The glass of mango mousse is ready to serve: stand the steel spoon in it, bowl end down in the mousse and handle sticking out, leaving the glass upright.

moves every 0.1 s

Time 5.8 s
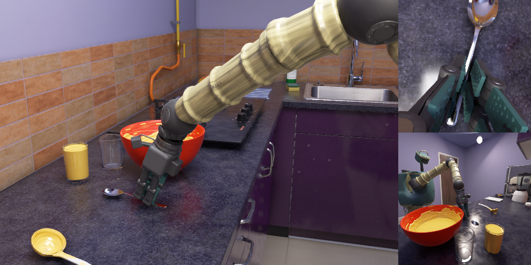C517 R467614492462591519540498592010e567501411

R499479501505490496500e505494498
R499470501508486494500e507493496
R497465503509485493500e507493497
R495464505508485493500e506493499
R492462507508484493500
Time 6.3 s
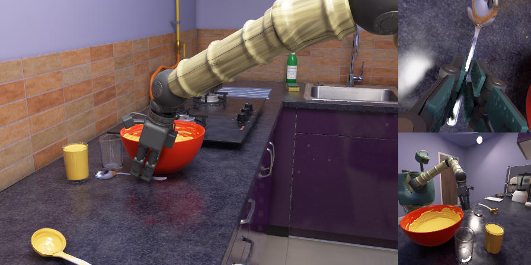C517 R465599493467592522517483597010e570497411

R491463508508484494500
R489465510508485494500
R486466511508485494500
R483468513508485494500
R481470515509485494500
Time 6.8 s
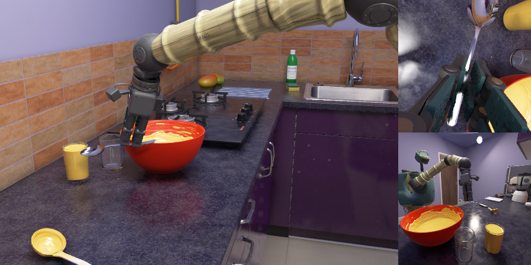C517 R458580499471592526485469594010e569495416

R480472517509485494500
R478475517508485494500
R477477519508484494500
R477480519508484494500
R477483518508485494500
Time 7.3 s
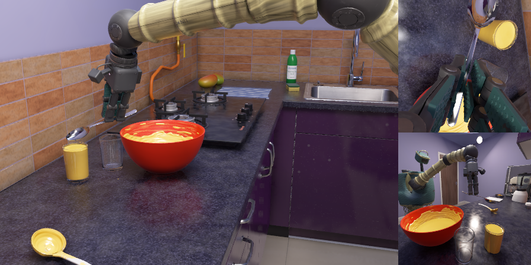C517 R445566510475591533451459577010e562496427

R477485518508485494500e484512521
R477487518508485494500e483517518
R478489518509484494500e484516518
R479491517509484494500e484519516
R480491516508485494500e485519516
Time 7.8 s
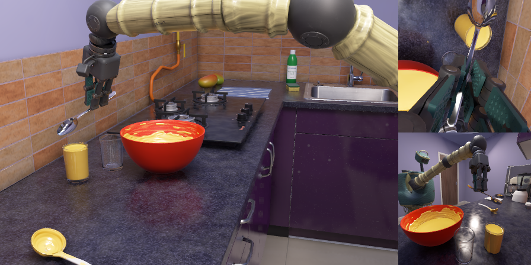C517 R432560520476589540426457552010e553505438

R480494515508485494500e486516519
R481495515508485494500e488516518
R483496514508484494500e488519515
R483495513508484494500
R484497511508484494500
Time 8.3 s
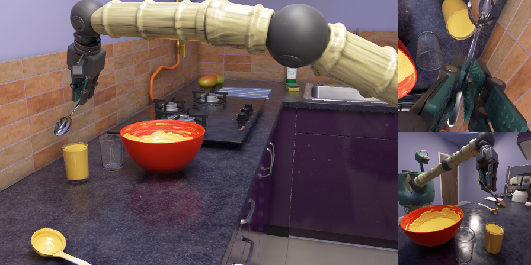C517 R422558528475585546410462521010e546514449

R486497512508485495500e492512514
R487497511508485495500e492515510
R487498509509484494500
R488498508509484494500
R490499509508485494500
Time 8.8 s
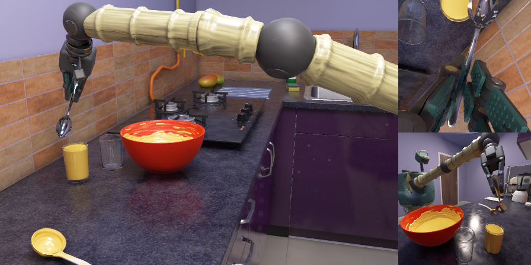C517 R415557534471581551404473488010e542521456

R491499507508485494500
R492499506508484493500e497507505
R493498505508484493500e498508502
R494498505508485494500
R496499504508485494500
